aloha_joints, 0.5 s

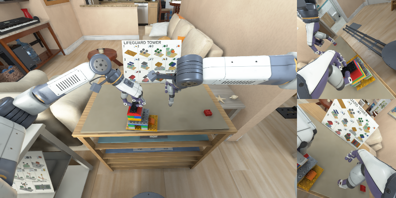R joints 108 39 -100 122 65 -80 87, 505 -97 164, 0 0 -100, 100 0 0, 71, tips 16 4 124, 24 90 125, 6 90 125, -10 40 66, -21 39 59. L joints 74 40 -65 105 104 -76 -36, 469 64 138, -1 -2 -100, 13 99 -2, 8, tips 17 -31 107, 18 -62 108, 6 -44 67, -10 -41 60, -21 -40 54. Torso joints 607. Base. Head 0 45. Camera 131 0 522, 71 0 -71, 0 -100 0
[1.293, 0.697, -1.139, 1.837, 1.813, -1.321, -0.621, 0.08, 0.017, -0.031, 0.107, 0.018, -0.062, 0.108, 0.006, -0.044, 0.067, -0.010, -0.041, 0.060, -0.021, -0.040, 0.054, 1.877, 0.682, -1.742, 2.136, 1.138, -1.399, 1.518, 0.73, 0.016, 0.004, 0.124, 0.024, 0.090, 0.125, 0.006, 0.090, 0.125, -0.010, 0.040, 0.066, -0.021, 0.039, 0.059, 0.607, 0.000, 0.000, 0.000, 0.001, 0.785]

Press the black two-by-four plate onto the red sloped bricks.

[1.306, 0.704, -1.161, 1.829, 1.827, -1.307, -0.611, 0.00, 0.017, -0.033, 0.106, 0.019, -0.058, 0.106, 0.006, -0.044, 0.067, -0.010, -0.041, 0.060, -0.021, -0.040, 0.054, 1.878, 0.682, -1.741, 2.135, 1.140, -1.400, 1.517, 0.73, 0.015, 0.004, 0.124, 0.024, 0.090, 0.125, 0.006, 0.090, 0.125, -0.010, 0.040, 0.066, -0.021, 0.039, 0.059, 0.607, 0.000, 0.000, 0.000, 0.001, 0.784]
